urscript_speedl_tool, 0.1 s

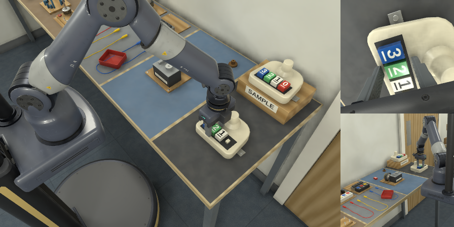R 102 737 514, 0 100 0, 78 0 63, 50. Base. Camera 790, -5 78 62, 100 6 0

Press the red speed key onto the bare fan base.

speedl(in_tool([0.010, 0.003, -0.062, 0.00, 0.00, 0.00]), a=5)
rq_move(138)
set_base([0.000, 0.000, 0.00])
